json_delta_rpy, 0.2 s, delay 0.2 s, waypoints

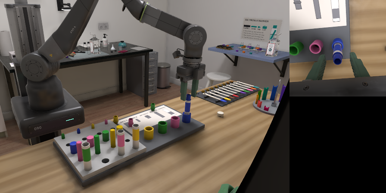R 496 432 132, 0 0 -100, -6 100 0, 49. Camera 1061 -174 464, -75 53 -39, 57 82 1

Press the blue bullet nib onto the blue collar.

{"arm": {"position": {"x": -8.1, "y": -26.6, "z": 48.2}, "rotation": {"roll": 0.0, "pitch": 0.0, "yaw": -0.5}, "grip": 0.20}}
